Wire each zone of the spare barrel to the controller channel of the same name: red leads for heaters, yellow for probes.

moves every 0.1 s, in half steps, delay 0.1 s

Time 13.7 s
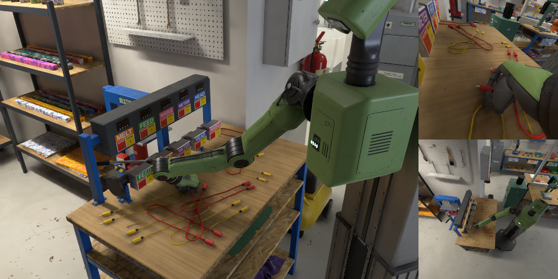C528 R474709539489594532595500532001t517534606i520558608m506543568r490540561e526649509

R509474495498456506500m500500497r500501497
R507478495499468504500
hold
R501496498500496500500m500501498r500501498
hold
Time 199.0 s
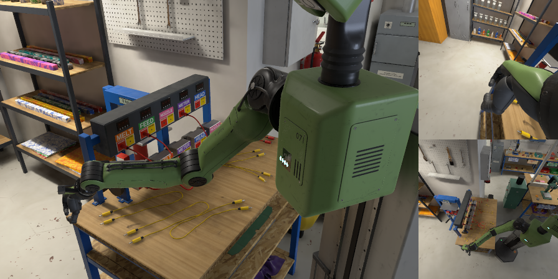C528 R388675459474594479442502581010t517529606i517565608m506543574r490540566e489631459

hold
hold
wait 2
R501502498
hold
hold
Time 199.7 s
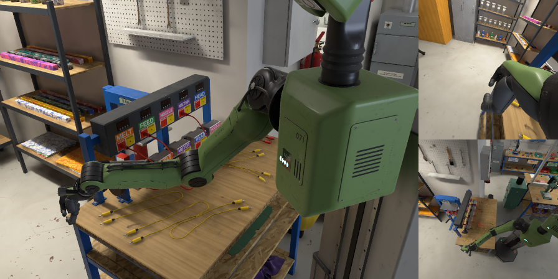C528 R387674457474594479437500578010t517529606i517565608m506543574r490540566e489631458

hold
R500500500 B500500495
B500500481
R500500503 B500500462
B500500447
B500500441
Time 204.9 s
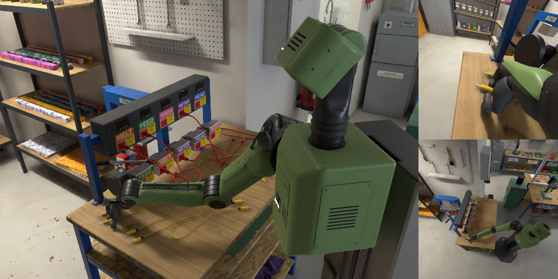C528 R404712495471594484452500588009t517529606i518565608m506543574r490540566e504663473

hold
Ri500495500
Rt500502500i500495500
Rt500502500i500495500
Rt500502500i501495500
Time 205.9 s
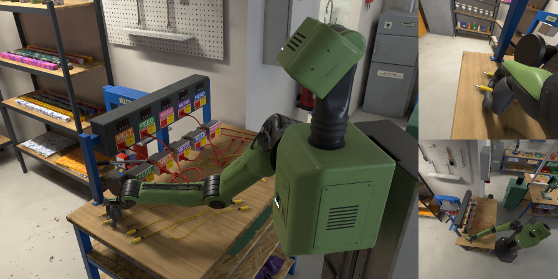C528 R404712495471594484452500588000t518535605i519556607m506543572r490540564e505663473

R500472500501502498500m500500497r500500497
R500460500t500504498m500500497
R498458499501504498500m500500497r500500497
R498468499
Rm500500497r500501497
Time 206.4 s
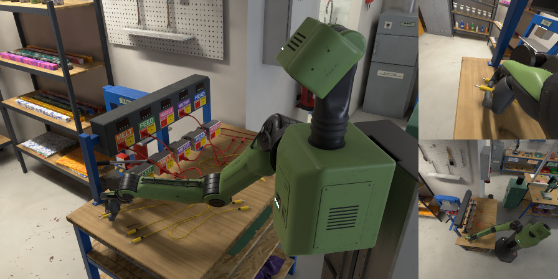C528 R404705495471595486454499589000t518535605i519557607m507544567r490540559e504662474

R500496500
hold
Rm500501498r500501499
R508486493498506503500t501507496i501492496
R520458485492518507500t501509495i501491495r500501499
R533430477489528511500t501511495i502489495r500501499
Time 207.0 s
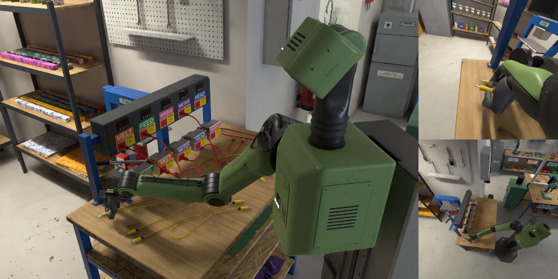C528 R405703495471595486456500590001t518535605i519557607m507544563r490542557e505662475

R541414471485534513500t501512494i502488494
R546406467482538516500t502515492i503486492
R547404466482538519500t502517490i502484490
R549406467482536519500t504520488i501482488
R550406465482536519500t504522486i503480486
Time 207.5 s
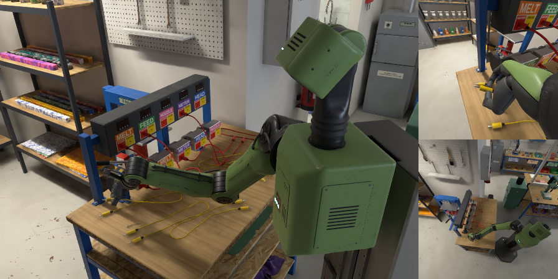C528 R415680488453587485484508598000t517535606i520556607m507545563r490543556e511663479

R545414469484532518500t504524484i504479484
R537428473486526517500i505479484
R525452481490518513500
R512478491
R501494498t504522486i505480486m500501499
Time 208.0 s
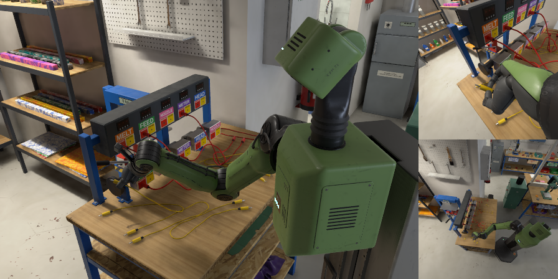C528 R424661481437577488506520598000t517536606i519556607m507545563r490543556e510662481

Rt503518489i504483489m500501498r500501499
Rt503514492i503487492r500501498
Rt502510494i502490494r500501499
hold
Rm500500501r500500501
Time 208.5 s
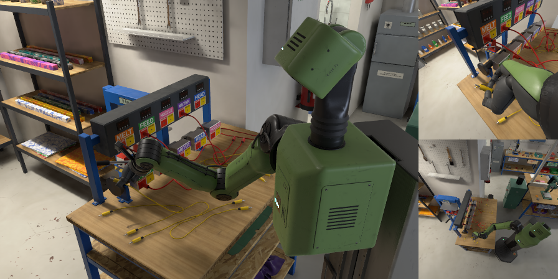C528 R425659481437576489508521597000t518535606i519556608m507546561r490544554e510661481

B500500499
B500500492
B500500478
R502500501 B500500461
B500500447
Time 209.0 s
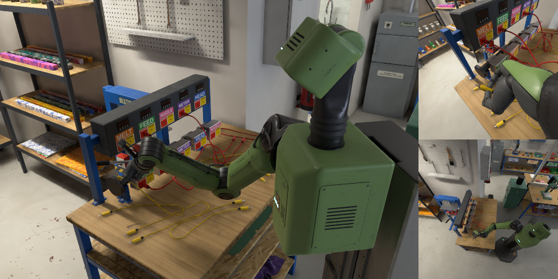C528 R428659486436577491512521597001t518535606i519556608m507546562r490544555e512661482

R503500502 B500500436
R502500501500502500500 B500500430
B500500427
B500500428
B500500433
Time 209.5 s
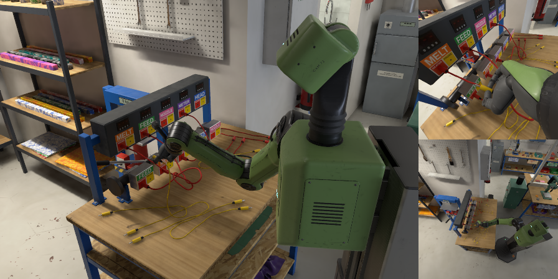C528 R454660518436577507536521591001t518535606i519556608m507546562r490544555e533661493

B500500442
B500500454
B500500468
B500500484
R497498498500500500500
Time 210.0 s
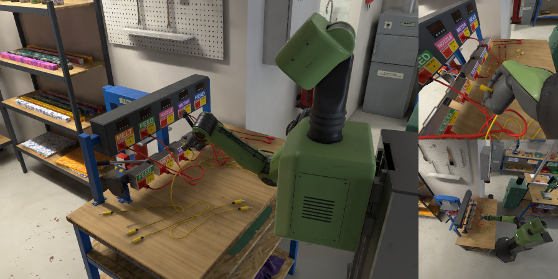C528 R477660537438576518551521583001t519535606i519556608m507546562r490544555e552661498

hold
hold
hold
hold
R464492500493498502500
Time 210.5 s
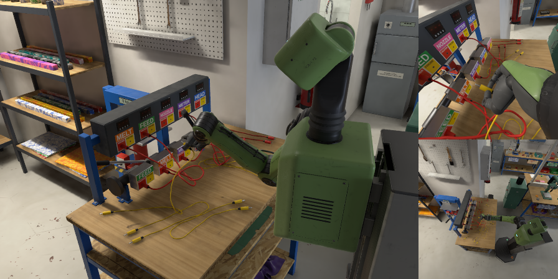C528 R477659536438576518551522583001t519535606i519556608m507546562r490544555e553661498

R425484502486494505500
R396482503476498504500
R392486502470502502500t501514493i503487492
R402488499467508500500t501516491i503485490
R419492500468510498500t502518489i504483488
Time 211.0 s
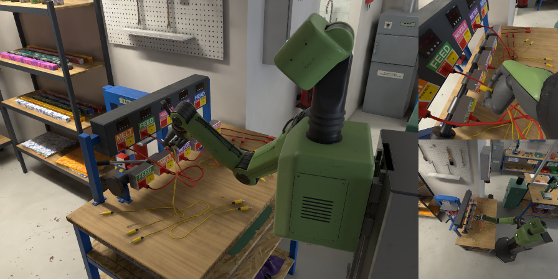C528 R458656537436577505549536579001t518535606i519556608m507546562r490544555e531656495

R433498498474512497500t502520487i504481486
R443506498477512497500t503523485i505479484
R453514501481514498500t503523484
R461518505484514500500
R469524507487516500500
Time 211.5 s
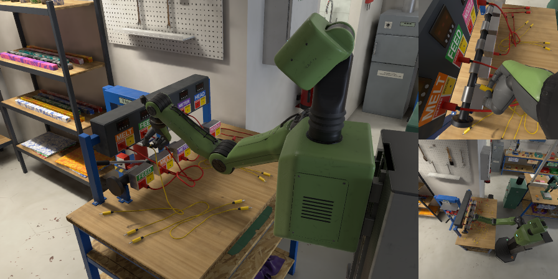C528 R439658536438578493559552561000t518536605i519556607m507546562r490544555e512642492

R475530506487516497500t503521487i505480486
R486536502487518495500t502517490i504483489
R497536498486518492500t502513493i503487492m500500499r500500499
R508534493487516487500t501510495i502489494
R517530488485512483500
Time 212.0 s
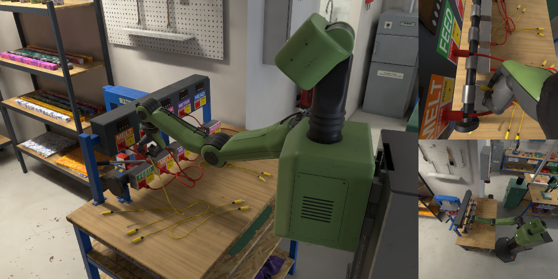C528 R435666537441580493570556545000t518535606i519556608m507546562r490544555e506635491

R523528480485510480500t501511494m500500501r500500501
R526526477485508480500
R528528477485506480500
R528532477486502482500
R525538481491498485500
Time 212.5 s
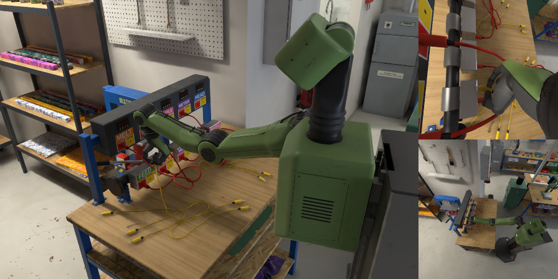C528 R442674531455588485582548531001t518535606i521556608m507546562r490544555e504632490

R521544486495494491500
R515548491498490496500
R508550496500486500500
R506548499503482502500
R502542501503480505500
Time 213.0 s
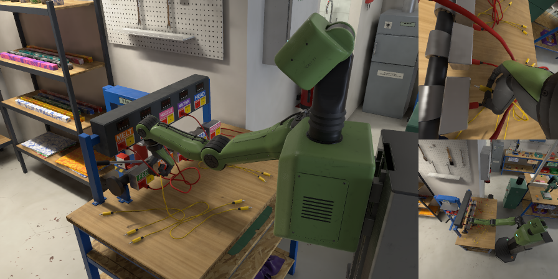C528 R446686528461590479582544537001t518535606i521556608m507546562r490544555e506637489

R502530501505478507500
R500520500505478507500
R501512498505478507500
R500506497505478504500
R501504498506478505500
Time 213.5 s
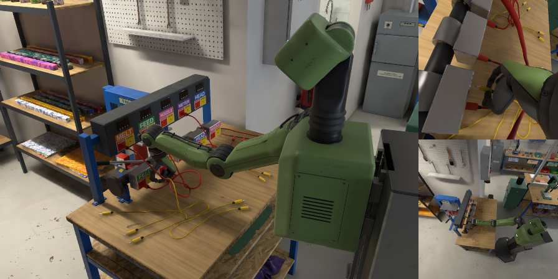C528 R446693528461589475570546555001t518535606i521556608m507546562r490544555e510644487

R500504500509480507500
R502506501511482509500
R500504503511484511500
R502506504513486513500
R503508502513490513500t503512494
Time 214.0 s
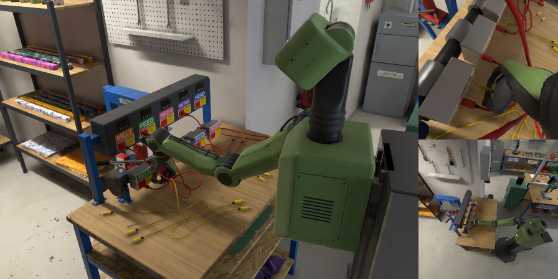C528 R446694528458588476556545569001t518535606i521556608m507546562r490544555e516651486

R502506501508494509500
hold
Rt500512494i500488493
hold
hold
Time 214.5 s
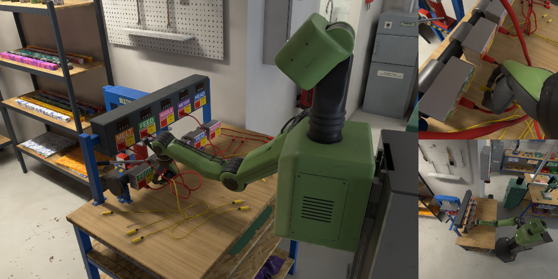C528 R447695529455587479551544574001t518535606i521556608m507546562r490544555e520656485

R497500500499504502500
R493502502497508500500
R492502504
R492500504
R493500505500502500500
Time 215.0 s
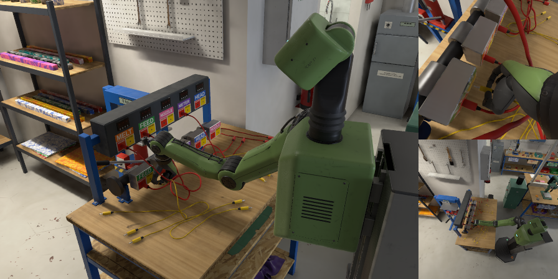C528 R446695529454586479553546571001t517535606i521555608m507546562r490544555e519654486

R493500505
R491500505500500500500
R487498507499500502500
R485496509t502514493i500487492r500499500
R483496509t504516491i501484490
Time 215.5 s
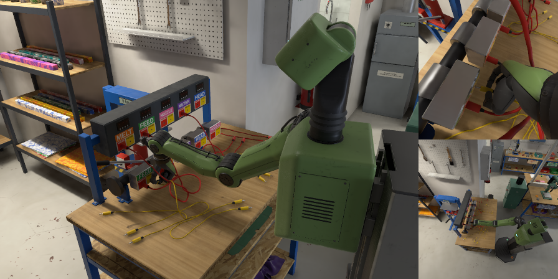C528 R444695531454586478554547570000t515535606i521555608m507546562r490544555e516652486

Rt506518489i502482488
R491500505t508521487i503481486
R495498503t510523485i505479484
Rt511524484i505477482
Ri505478482
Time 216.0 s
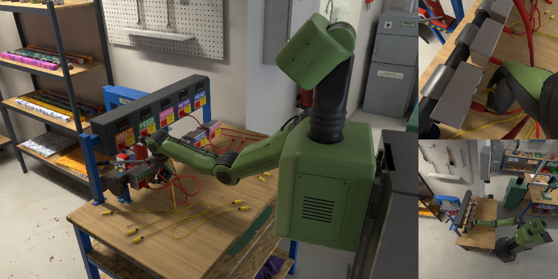C528 R442695531453586478553547570000t510536605i519555608m507546562r490543555e515650487

hold
R498500503
hold
hold
hold
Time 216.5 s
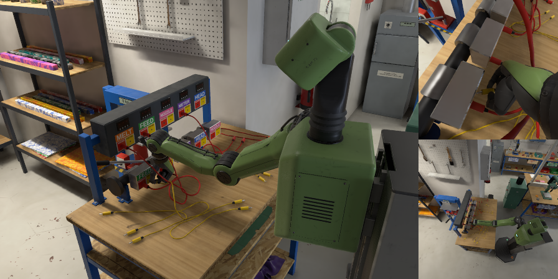C528 R442695531453586478553547570000t510537605i519554608m507546562r490543555e515650487

hold
Rt512524484
hold
hold
R504500498
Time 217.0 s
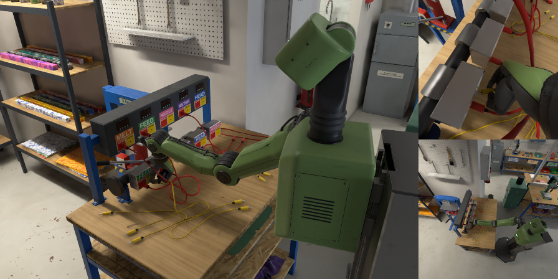C528 R442695532453586478553547570000t510537605i519554608m507546562r490543555e515650487

R509498495
R512500494501500498500
R512500494t511521487i504481486
R511502493t510517490i503484489m500500498r500501499
R509500495t507513493i502488492
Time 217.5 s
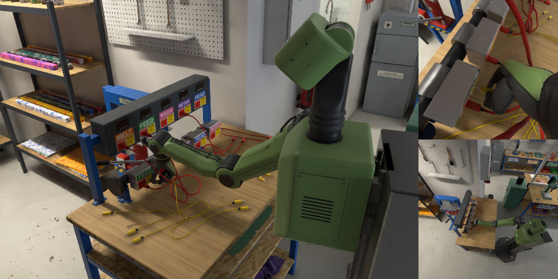C528 R444695530454586479553546571000t517535606i519555608m507546562r490543555e517653486

R507500495t503513494i502489493m500500499
R505500497t501513494m500500501
R504500498500500500500
Ri501487492r500499501
hold
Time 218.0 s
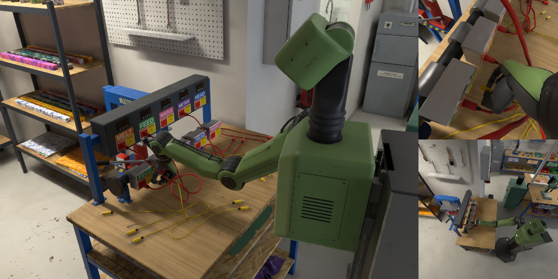C528 R446695530454586479554546571001t520535607i520555609m507546562r490544555e519654486

hold
hold
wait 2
R500498500
Rt500513494i503488492
hold
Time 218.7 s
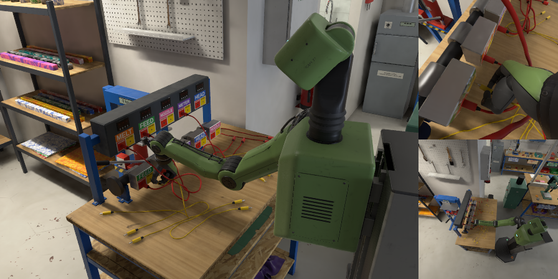C528 R446695530454586479554546571001t520535607i519555609m507546562r490543556e519654486

hold
R502498501503492500500
R502498501504484498500
R502498501504480498500
R500498500504482498500
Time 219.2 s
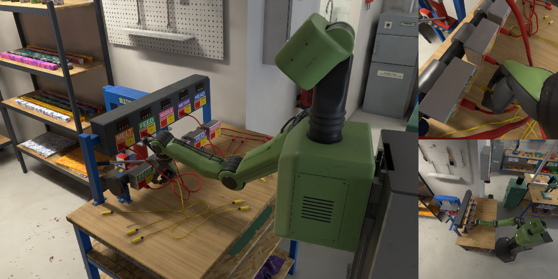C528 R446695530456587477549544575001t519535607i519555608m507546562r490543556e519655486

R500498500503488500500t500513493
hold
hold
hold
hold
